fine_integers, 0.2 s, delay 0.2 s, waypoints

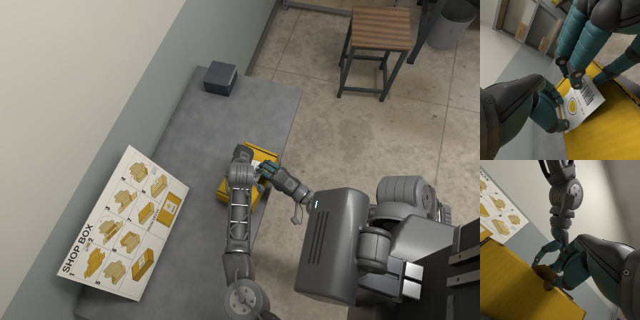R 431 -322 900, 82 -36 -44, 45 -5 89, 21, tips 15 27 125, 21 63 125, 4 63 125, -12 63 121. L 523 -337 886, 41 -6 -91, 3 100 -5, 36, tips 15 -21 124, 21 -72 126, 4 -72 125, -13 -72 122. Base. Camera 261 132 1973, 22 -40 -89, -94 -34 -8
43060,-32208,89988,16704,12564,6362,2108,1467,2653,12490,2111,6265,12545,361,6257,12546,-1235,6311,12145,52301,-33693,88569,228,27195,-818,3590,1491,-2121,12422,2106,-7224,12560,386,-7199,12540,-1285,-7239,12158,0,0,0

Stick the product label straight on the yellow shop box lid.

39758,-34846,91380,16793,12478,6236,2345,1467,2753,12490,2111,6606,12547,360,6599,12548,-1235,6655,12145,52158,-33544,87883,187,27235,-823,3454,2091,-2321,12422,2160,-7329,12561,392,-7033,12532,-1282,-7244,12155,-32,3,-3
